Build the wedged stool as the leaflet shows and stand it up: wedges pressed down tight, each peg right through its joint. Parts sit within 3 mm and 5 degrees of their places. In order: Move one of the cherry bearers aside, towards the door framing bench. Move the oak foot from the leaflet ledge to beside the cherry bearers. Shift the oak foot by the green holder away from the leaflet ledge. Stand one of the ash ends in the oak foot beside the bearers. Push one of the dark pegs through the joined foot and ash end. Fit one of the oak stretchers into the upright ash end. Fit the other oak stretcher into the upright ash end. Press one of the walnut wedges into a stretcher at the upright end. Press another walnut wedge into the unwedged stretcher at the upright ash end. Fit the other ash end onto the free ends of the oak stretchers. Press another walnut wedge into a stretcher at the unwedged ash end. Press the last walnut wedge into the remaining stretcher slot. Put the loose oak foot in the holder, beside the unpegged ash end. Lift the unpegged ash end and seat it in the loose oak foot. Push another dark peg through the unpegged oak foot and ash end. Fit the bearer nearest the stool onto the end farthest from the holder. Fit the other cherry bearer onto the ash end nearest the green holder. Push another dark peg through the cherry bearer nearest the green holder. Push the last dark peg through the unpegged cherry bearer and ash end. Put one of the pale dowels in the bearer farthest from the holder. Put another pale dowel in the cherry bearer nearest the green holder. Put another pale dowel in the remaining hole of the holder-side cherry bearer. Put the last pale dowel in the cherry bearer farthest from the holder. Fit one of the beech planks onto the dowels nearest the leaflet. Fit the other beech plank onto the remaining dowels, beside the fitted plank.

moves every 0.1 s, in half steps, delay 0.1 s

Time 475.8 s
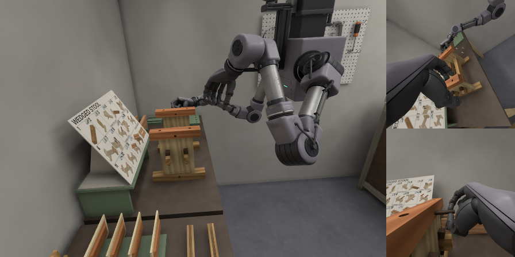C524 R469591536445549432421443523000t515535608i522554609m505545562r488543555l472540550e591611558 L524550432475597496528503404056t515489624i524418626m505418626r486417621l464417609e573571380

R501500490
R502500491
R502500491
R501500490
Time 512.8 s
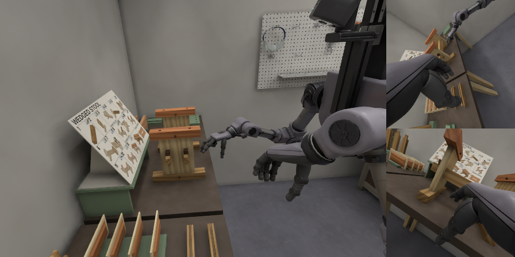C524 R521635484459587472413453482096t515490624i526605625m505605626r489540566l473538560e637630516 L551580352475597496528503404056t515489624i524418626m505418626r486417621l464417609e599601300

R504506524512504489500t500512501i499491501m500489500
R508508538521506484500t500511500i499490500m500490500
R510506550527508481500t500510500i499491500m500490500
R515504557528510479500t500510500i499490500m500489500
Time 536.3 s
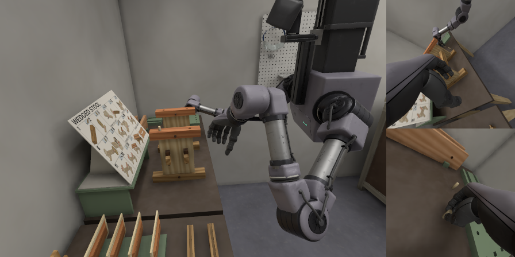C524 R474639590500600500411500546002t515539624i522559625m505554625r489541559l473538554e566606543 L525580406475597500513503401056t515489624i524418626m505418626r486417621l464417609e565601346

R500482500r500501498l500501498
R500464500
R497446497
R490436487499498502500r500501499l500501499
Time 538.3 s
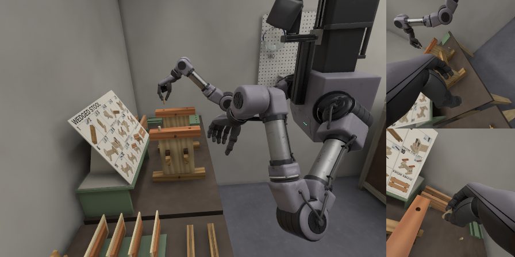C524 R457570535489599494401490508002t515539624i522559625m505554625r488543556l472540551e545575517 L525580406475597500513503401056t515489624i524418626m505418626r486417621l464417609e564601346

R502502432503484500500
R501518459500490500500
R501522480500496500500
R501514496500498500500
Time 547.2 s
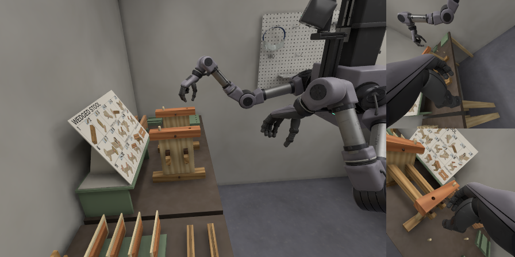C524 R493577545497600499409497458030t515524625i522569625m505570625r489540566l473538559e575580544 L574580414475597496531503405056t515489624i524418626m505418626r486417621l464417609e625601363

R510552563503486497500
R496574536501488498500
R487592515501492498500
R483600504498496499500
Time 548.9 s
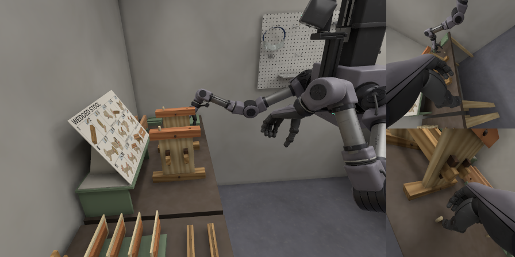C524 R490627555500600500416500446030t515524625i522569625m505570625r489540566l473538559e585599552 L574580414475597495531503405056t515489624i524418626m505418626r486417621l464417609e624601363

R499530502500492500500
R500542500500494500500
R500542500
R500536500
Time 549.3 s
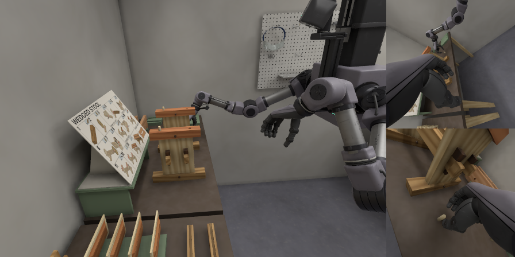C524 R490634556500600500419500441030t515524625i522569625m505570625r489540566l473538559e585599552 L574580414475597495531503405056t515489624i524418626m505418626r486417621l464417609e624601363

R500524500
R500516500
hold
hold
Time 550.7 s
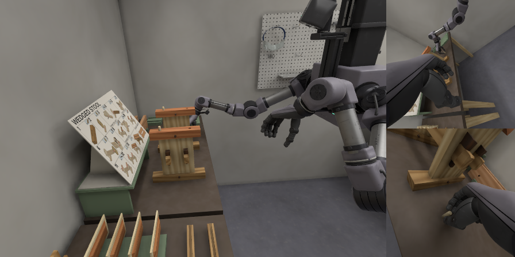C524 R490639556500600500419500441013t515533625i522562625m505562625r489540566l473538559e585600552 L574580414475597495531503405056t515489624i524418626m505418626r486417621l464417609e624601363

Rt500505500i500496500m500496500
Rt500505500i500495500m500496500
Rt500505500i500495500m500495500
Rt500502499i500499500m500499500
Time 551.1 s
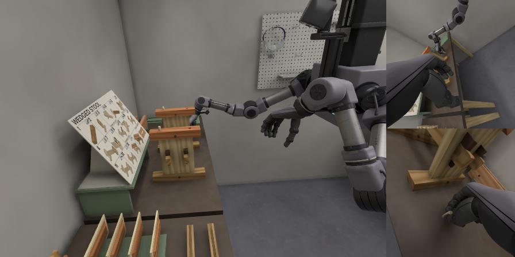C524 R490639556500600500419500441005t515537625i521557626m505558626r489540566l473538559e585600552 L574580414475597495531503405056t515489624i524418626m505418626r486417621l464417609e624601363

Rt500507498i500498499m500499499
Rt501511496i500497498m500497498r500500497l500500497
Rt501512495i500495497m500495497
Rt501511496i500495498r500500497
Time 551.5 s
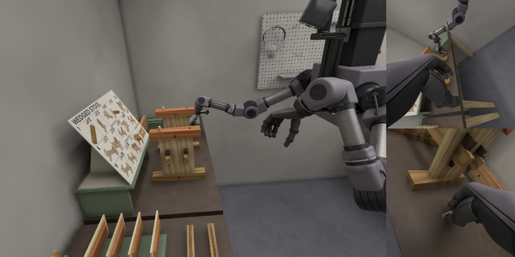C524 R490639556500600500419500441004t515539624i521558625m505558625r489540563l473538557e585600552 L574580414475597495531503405056t515489624i524418626m505418626r486417621l464417609e624601363

Rt501511496i499493498m500493497r500500497l500500498
Rl500500498
Rm500494498r500500497l500500498
Rr500501497l500501498
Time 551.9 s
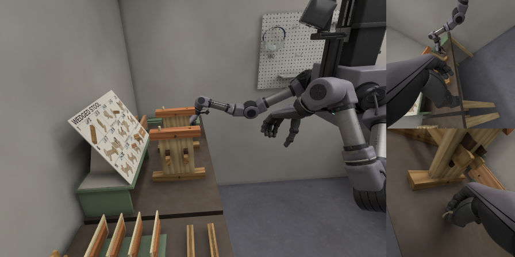C524 R490639556500600500419500441003t515539624i521557625m505558625r489540560l473538555e585600552 L574580414475597495531503405056t515489624i524418626m505418626r486417621l464417609e624601363

R498492499
R498482499i500494498r500501498l500501498
R500464500
R500450500r500501498l500501498
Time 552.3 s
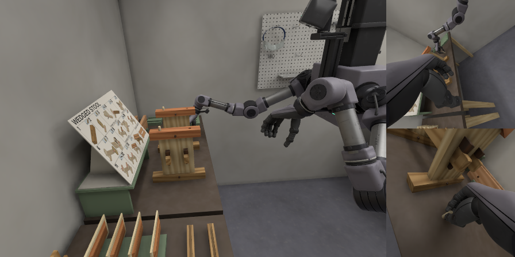C524 R490635555500600500419500441003t515539624i521557625m505558625r488542557l473539552e585599552 L574580414475597495531503405056t515489624i524418626m505418626r486417621l464417609e624601363

R498434499501502498500
R495422496501504498500
R494410492503506500500
R495402491506508500500
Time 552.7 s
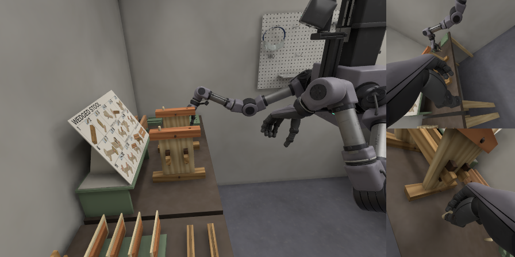C524 R489619555500600501417501444003t515539624i521557625m505558625r488542556l472540551e582594551 L574580414475597495531503405056t515489624i524418626m505418626r486417621l464417609e624601363

R498398490507510498500
R502394491507510498500
R505398494505512497500
R508396491504514498500
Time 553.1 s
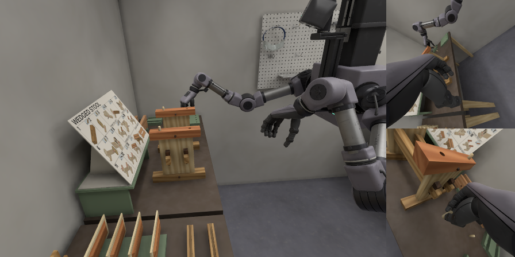C524 R490596553502600506413504451003t515539624i521557625m505558625r488542556l472540551e577584547 L574580414475597495531503405056t515489624i524418626m505418626r486417621l464417609e624601363

R510404485504514501500
R509414476503516503500
R503430453499516504500
R495444431498514509500
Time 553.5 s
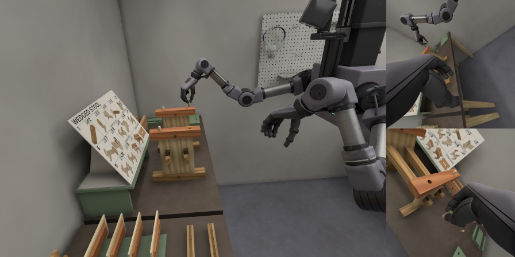C524 R491577547500600507408503462003t515539624i521557625m505558625r488542556l472540551e574576541 L574580414475597495531503405056t515489624i524418626m505418626r486417621l464417609e624601363

R494454414497514510500
R492464413494514510500
R496480424494512510500
R497496438495510509500
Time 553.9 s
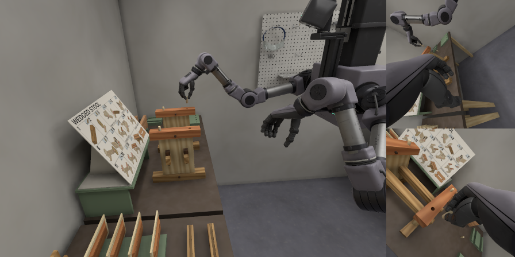C524 R490569529492600504404494472003t515539624i521557625m505558625r488542556l472540551e574576527 L574580414475597495531503405056t515489624i524418626m505418626r486417621l464417609e624601363

R500514463m500493497r500501500l500501500
R500518484499502502500
R500512497
hold
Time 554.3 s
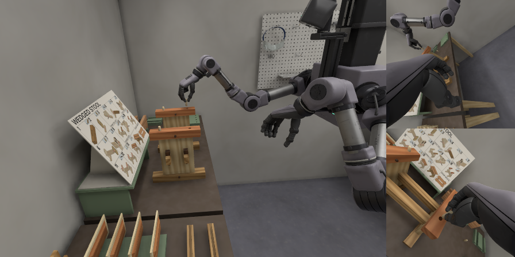C524 R489572524490600503404491475003t515539624i521557625m505557625r488543556l472541551e575579524 L574580414475597495531503405056t515489624i524418626m505418626r486417621l464417609e624601363

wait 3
R500502500
R500506500499498502500
R502508501500496503500
R500510503502496501500
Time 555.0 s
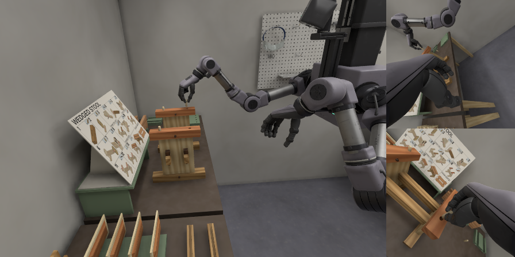C524 R489572524490599502404491473003t515539624i521557625m505557625r488543556l472541551e576581524 L574580414475597495531503405056t515489624i524418626m505418626r486417621l464417609e624601363

R499510502500496500500t502510497
R500510500
R500510500
R500512500
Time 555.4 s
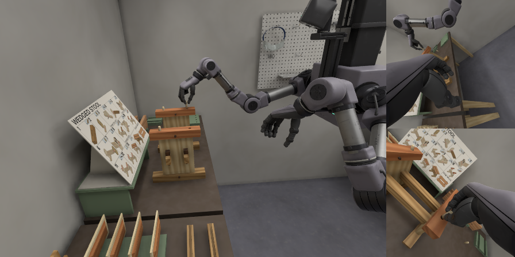C524 R489575524489599502405490471003t516538624i521557625m505557625r488543556l472541551e576582524 L574580414475597495531503405056t515489624i524418626m505418626r486417621l464417609e624601363

R500510500
R500510500
R500510500
R500512500
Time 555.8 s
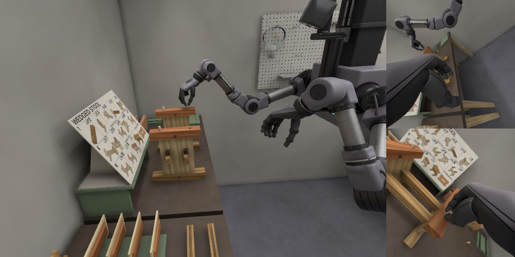C524 R489577524489599502405490471003t516538624i521557625m505557625r488543556l472541551e577584524 L574580414475597495531503405056t515489624i524418626m505418626r486417621l464417609e624601363

R500512500
R500510500
R500508500t500511496
R500510500
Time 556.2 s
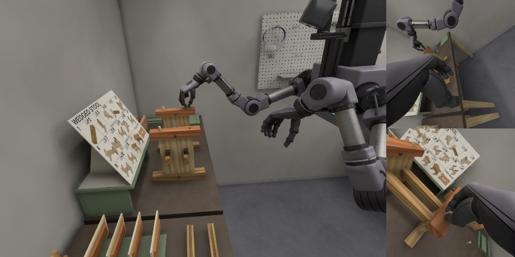C524 R489579524489599502405490471003t516538624i521557625m505557625r488543556l472541551e577585524 L574580414475597495531503405056t515489624i524418626m505418626r486417621l464417609e624601363

R500508500
R500500500
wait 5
Rt500510497i500495498m500495497
Rt500504499i500498499m500498499
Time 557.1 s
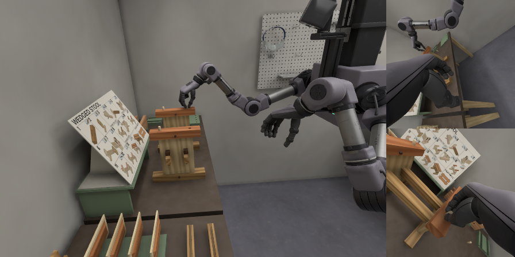C524 R489580524489599502405490471003t515538624i521557625m505557625r488543556l472541551e577586524 L574580414475597495531503405056t515489624i524418626m505418626r486417621l464417609e624601363

Rt500499500i500501500m500500501
Rm500501500
Rt500499500i500501500
Rt500499500m500501499
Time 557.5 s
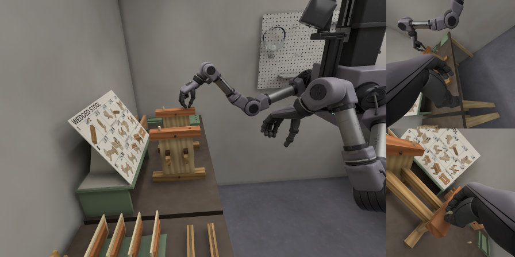C524 R489580524489599502405490471006t515537624i521558625m505558625r488543556l472541551e577586524 L574580414475597495531503405056t515489624i524418626m505418626r486417621l464417609e624601363

Rt500498500i500502500m500502500
Rt500493500i501506500m500506500r500499502l500499501
Rt500490500i501508500m500508500r500499505l500499504
Rt500489500i500505500m500505500r500499505l500499504
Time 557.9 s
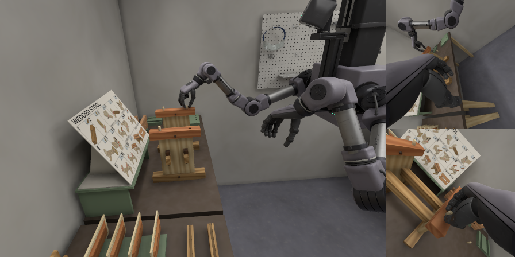C524 R489580524489599502405490471017t515532624i522564625m505564625r488542558l472540552e577586524 L574580414475597495531503405056t515489624i524418626m505418626r486417621l464417609e624601363

Rt500491500i500501500m500501500r500499505l500499505
Rr500499505l500499504
R500502500r500498504l500499503
Rr500499503l500499502
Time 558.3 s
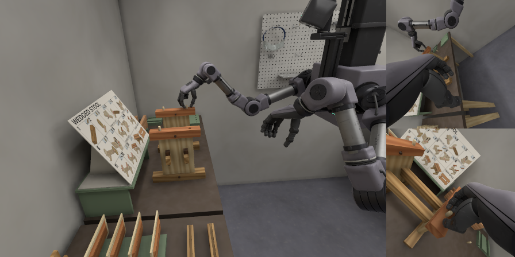C524 R489580524489599502405490471025t515526624i522565625m505565625r489541565l473538558e577586524 L574580414475597495531503405056t515489624i524418626m505418626r486417621l464417609e624601363

Rt499498501
Rt499499501
Rt499500501
R500502500t499497500i500503500m500503500
R500496500t499496500i500504500m500504500
R503486500t499495500
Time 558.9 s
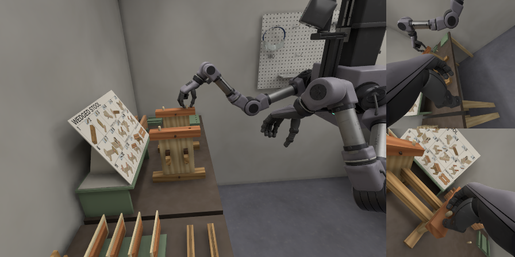C524 R489579524490599502405491471029t515524624i522568625m505568625r489540566l473538559e577585524 L574580414475597495531503405056t515489624i524418626m505418626r486417621l464417609e624601363

R506466500t500499500
R506446500t500501500
R504448498t501502500
R504462498
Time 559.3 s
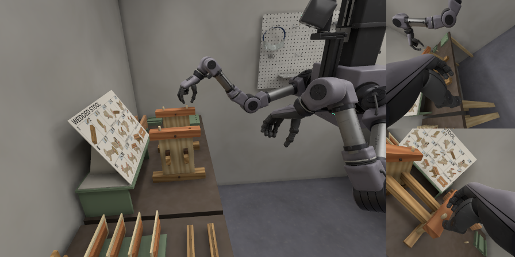C524 R490570524489599502405490471031t515523624i522569625m505569625r489540566l473538559e575579524 L574580414475597495531503405056t515489624i524418626m505418626r486417621l464417609e624601363

R503482500
Rt500501500
hold
R500500500
hold
B504498499
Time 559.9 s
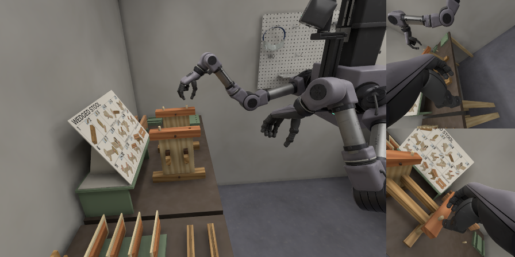C524 R491568524489599502405490471030t515524624i522569625m505569625r489540566l473538559e575578524 L574580414475597495531503405056t515489624i524418626m505418626r486417621l464417609e624601363

B513492495
B524485491
B536478488
B544473485
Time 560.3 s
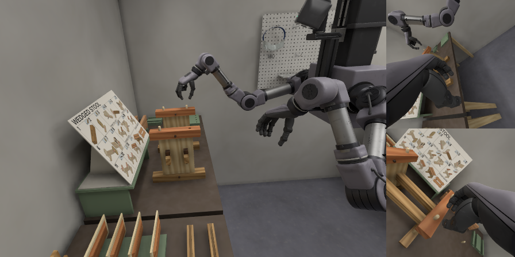C524 R484568531489599502404490473029t515524624i522569625m505569625r489540566l473538559e566578532 L566580420475597496529503404056t515489624i524418626m505418626r486417621l464417609e612601369

B548470483
B551467481
B551468482
B548470483
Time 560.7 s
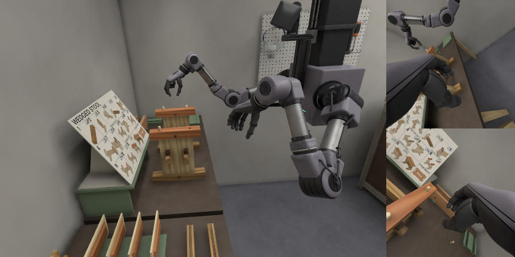C524 R464567554489599503403490478029t515524624i522569625m505569625r489540566l473538559e546578550 L540580438475597497524503403056t515489624i524418626m505418626r486417621l464417609e583601385

R503502497 B542474485
B534479488
B524485492
B513492495
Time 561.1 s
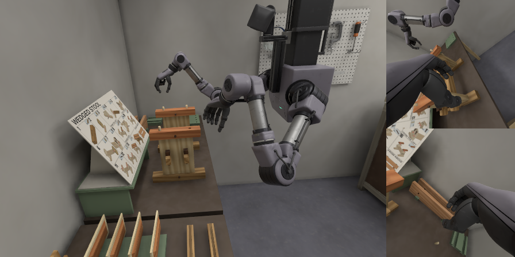C524 R449567572489599503402490482029t515524624i522569625m505569625r489540566l473538559e532578563 L520580453475597498520503402056t515489624i524418626m505418626r486417621l464417609e563601397

hold
hold
hold
hold
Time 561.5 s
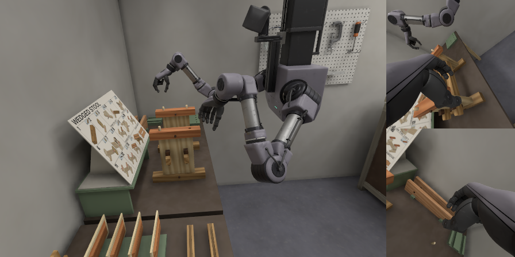C524 R449568573490599503402490483029t515524624i522569625m505569625r489540566l473538559e532578564 L518580454475597498519503402056t515489624i524418626m505418626r486417621l464417609e562601398

hold
hold
R496514505
R491530514498502499500
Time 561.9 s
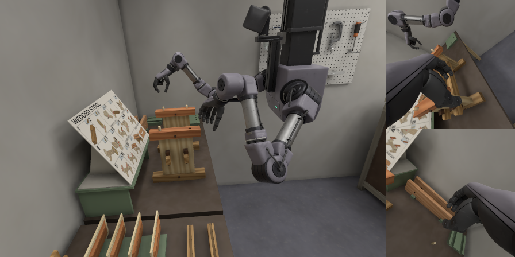C524 R448568574489599503402490483029t515524624i522569625m505569625r489540566l473538559e532578564 L518580454475597498519503402056t515489624i524418626m505418626r486417621l464417609e562601398

R485556527498504496500
R479578537498504496500
R478592542498504496500
R481596544498506496500
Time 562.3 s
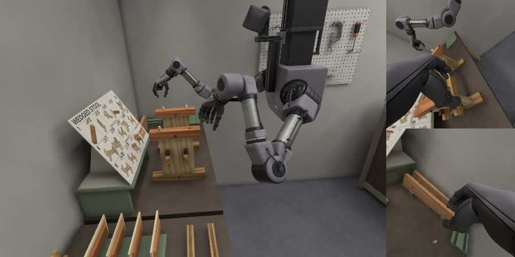C524 R445582580493600502401493485029t515524624i522569625m505569625r489540566l473538559e534584569 L518580455475597498519503402056t515489624i524418626m505418626r486417621l464417609e562601398

R487600547498506496500
R491600548498506496500
R496598549498506496500
R499598548498506496500
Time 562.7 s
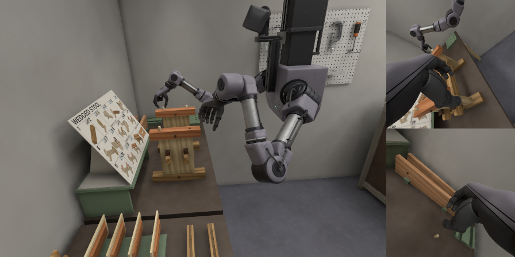C524 R442603590497600501401497490029t515524624i522569625m505569625r489540566l473538559e537592575 L518580455475597498519503402056t515489624i524418626m505418626r486417621l464417609e562601398

R504594548498508496500
R508586543500508497500
R507566535
R505540519500502500500
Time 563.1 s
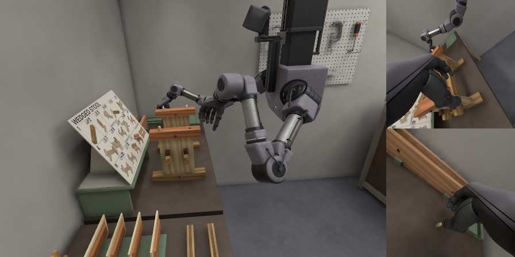C524 R443623600500600500400500495029t515524624i522569625m505569625r489540566l473538559e541598580 L518580455475597498519503402056t515489624i524418626m505418626r486417621l464417609e562601398

R502518510
R500506503
hold
hold
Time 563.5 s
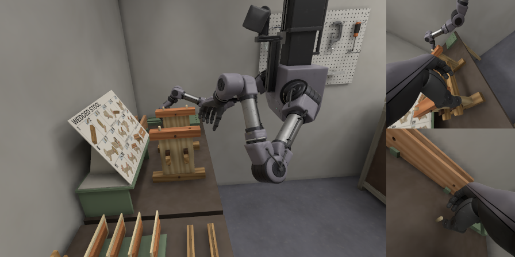C524 R444627602500600500400500496029t515524624i522569625m505569625r489540566l473538559e542599581 L518580455475597498519503402056t515489624i524418626m505418626r486417621l464417609e562601398

hold
hold
R501498498
hold
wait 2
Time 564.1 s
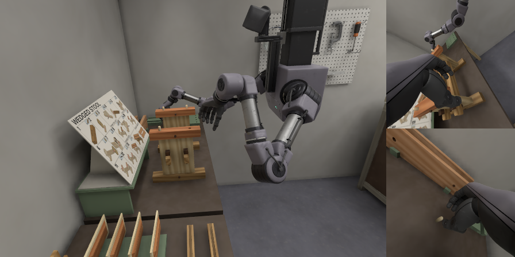C524 R444627602500600500400500496029t515524624i522569625m505569625r489540566l473538559e542599581 L518580455475597498519503402056t515489624i524418626m505418626r486417621l464417609e562601398

R500508500498500499500
R499518502
R499532502
R500542500
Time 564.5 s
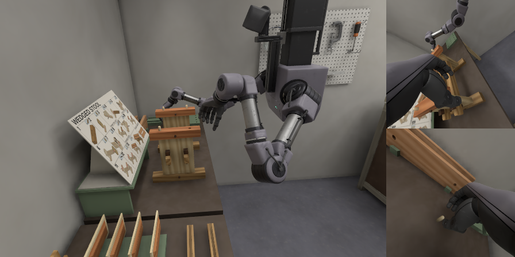C524 R444631602500600499400500496029t515524624i522569625m505569625r489540566l473538559e542599581 L518580455475597498519503402056t515489624i524418626m505418626r486417621l464417609e562601398

R501542498
R500534500
R500524500
R500516500
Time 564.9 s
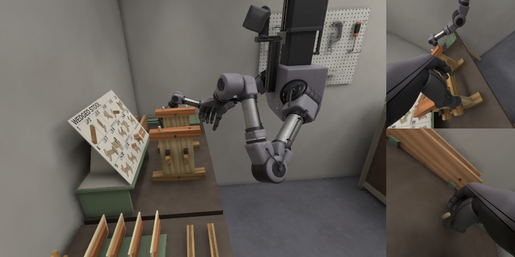C524 R444638602500600499400500496029t515524624i522569625m505569625r489540566l473538559e543601581 L518580455475597498519503402056t515489624i524418626m505418626r486417621l464417609e562601398

hold
hold
hold
Rt500503500i500497500m500497500
Rt500504500i500496500m500495500
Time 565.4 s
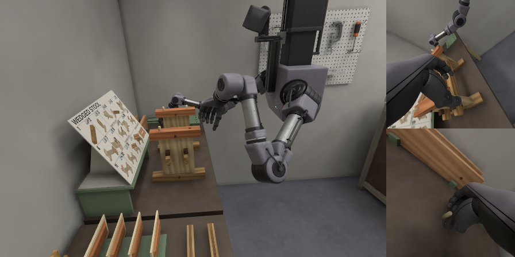C524 R444639602500600499400500496029t515525624i522569625m505569625r489540566l473538559e544602581 L518580455475597498519503402056t515489624i524418626m505418626r486417621l464417609e562601398

Rt500504500i500496500
Rt500504500i500496500m500495500
Rt500504500i500496500m500495500
Rt500504500i500496500m500495500
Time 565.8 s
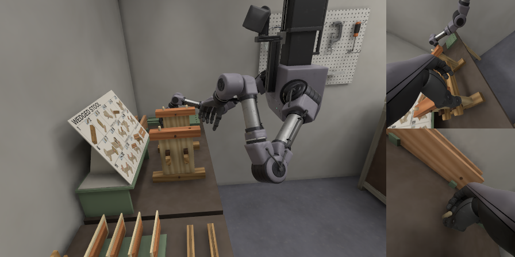C524 R444639602500600499400500496018t515530624i522564625m505563625r489540566l473538559e544602581 L518580455475597498519503402056t515489624i524418626m505418626r486417621l464417609e562601398

Rt500504500i500496500m500495500
Rt500504500i500496500m500495500
Rt500504500i500495500m500495500
Rt500504500i500495500m500495500
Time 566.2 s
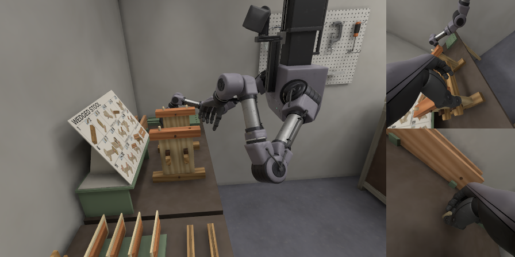C524 R444639602500600499400500496008t515534624i521559625m505557625r489540566l473538559e544602581 L518580455475597498519503402056t515489624i524418626m505418626r486417621l464417609e562601398

Rt500499500i500495500m500495500
Rt500503499i500499499m500499499
Rt501509497i500498498m500498498r500500498l500500499
Rt501514495i500497498m500497497r500500497l500500497
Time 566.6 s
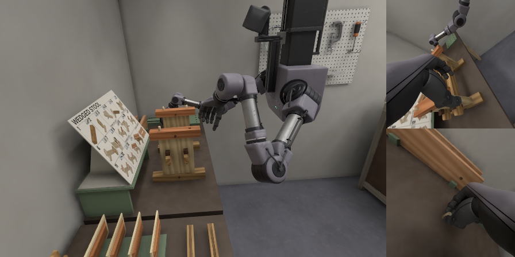C524 R444639602500600499400500496006t515534625i521556625m505554625r489540566l473538559e544602581 L518580455475597498519503402056t515489624i524418626m505418626r486417621l464417609e562601398

Rt501512496r500500497
Ri500494498m500495498r500500497l500500498
Rt501509498r500500497l500500498
Rr500500497l500500498
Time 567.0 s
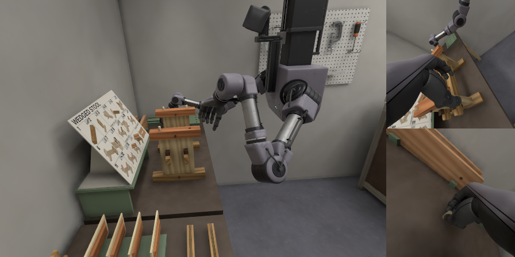C524 R444639602500600499400500496003t515537624i521557625m505554625r489540562l473538556e544602581 L518580455475597498519503402056t515489624i524418626m505418626r486417621l464417609e562601398

Rr500500497l500500498
R498496499
R498488499r500501497l500501498
R500472500
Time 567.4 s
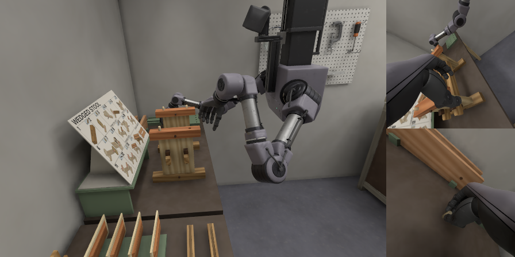C524 R444639602500600499400500496003t516537624i521557625m505554625r489540558l473538554e543601581 L518580455475597498519503402056t515489624i524418626m505418626r486417621l464417609e562601398

R500452500
R495436496r500501499l500501499
R489424488498498499500
R485416477498494499500
